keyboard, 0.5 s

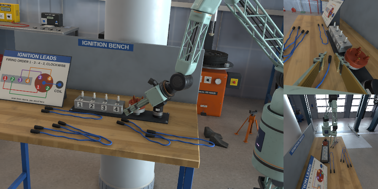R -14 614 1458, -68 63 38, 49 0 87, 34. Base. Camera 692, 2 34 94, 100 -7 0

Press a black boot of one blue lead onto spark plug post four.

> a9 f19 w5
